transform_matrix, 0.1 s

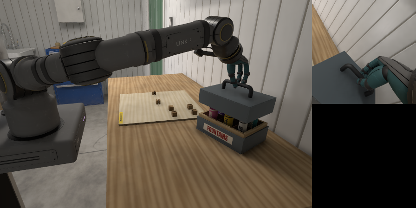R 690 -64 194, 19 7 -98, 92 34 21, 6, tips 12 29 104, 17 48 105, 3 48 106. Base. Camera 303 -577 370, 20 90 -39, 97 -23 -1
matrix: -0.346 0.918 0.194 0.690 0.938 0.339 0.069 -0.064 -0.003 0.206 -0.979 0.194; gripper: 0.006; thumb: 0.012 0.029 0.104; index: 0.017 0.048 0.105; middle: 0.003 0.048 0.106
base: 0.000 0.000 0.000

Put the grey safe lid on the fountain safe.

matrix: -0.350 0.916 0.196 0.689 0.937 0.344 0.066 -0.064 -0.007 0.207 -0.978 0.192; gripper: 0.000; thumb: 0.013 0.045 0.098; index: 0.017 0.037 0.101; middle: 0.004 0.041 0.102
